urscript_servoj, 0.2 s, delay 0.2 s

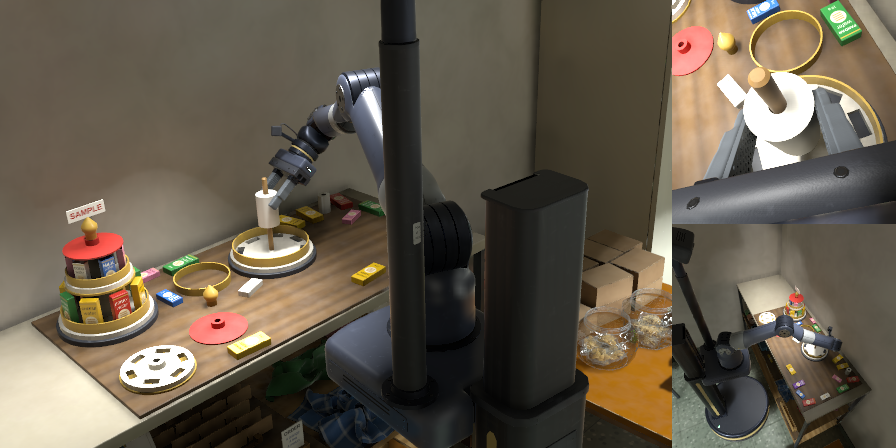R joints 18 68 42 47 91 63, 660 -23 157, -1 77 -64, 100 1 -1, 48. Torso joints 588. Base. Camera -880 810 890, 76 -50 -42, -57 -82 -6
servoj([0.3133, 1.1901, 0.7364, 0.8177, 1.5807, 1.1004])
rq_move(144)
set_torso([0.588])
set_base([0.000, 0.000, 0.0000])

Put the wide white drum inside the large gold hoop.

servoj([0.3138, 1.2858, 0.7319, 0.8167, 1.5163, 1.0337])
rq_move(151)
set_base([0.000, 0.000, 0.0001])
